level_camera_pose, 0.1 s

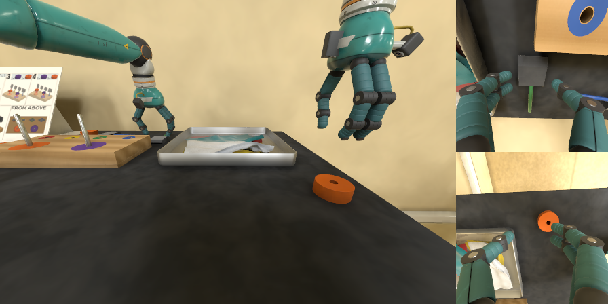R 188 46 265, -1 100 1, 0 1 -100, 61, tips 0 -39 146, 12 39 147, -12 39 147. L -251 116 531, -2 98 21, -100 -2 0, 65, tips 0 41 146, 12 -41 147, -12 -40 147. Base. Head 0 20. Camera 157, 0 34 94, 100 0 0
R547512316499600501500501400061t500500500i500500500m500500500 L437529383498598521400498500065t500500500i500500500m500500500 B500500500 E500500

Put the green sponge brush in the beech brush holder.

L437530383498598519400498500064
